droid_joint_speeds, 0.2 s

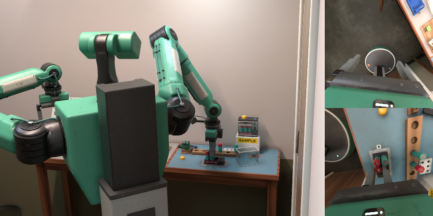R joints 128 12 131 124 73 33 18, 331 -542 58, 0 1 -100, 77 -64 -1, 21. L joints 103 36 -82 117 -74 99 -97, 463 108 280, 0 0 -100, 0 -100 0, 110. Torso joints 529. Camera -1248 378 806, 88 -38 -28, -41 -91 -5

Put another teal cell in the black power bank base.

[0.09, -0.18, -0.18, 0.03, -0.21, 0.21, 0.17, 0.81, 0.00, 0.00, 0.00, 0.00, 0.00, 0.00, 0.00, 0.00, 0.000]
